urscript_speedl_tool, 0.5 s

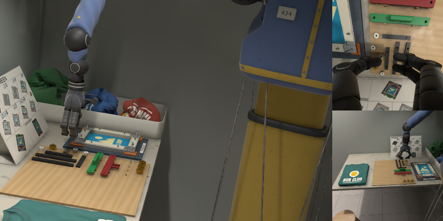R -257 698 1889, 0 100 0, -8 0 -100, 25, tips 0 -26 158, 15 22 160, -15 22 160. Camera 803, 4 28 96, 99 -15 0

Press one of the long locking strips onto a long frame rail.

speedl(in_tool([-0.049, 0.098, 0.012, 0.00, -0.01, 0.00]), a=5)
rq_move(211)
set_thumb([0.000, 0.000, 0.000])
set_index([0.000, 0.000, 0.000])
set_middle([0.000, 0.000, 0.000])
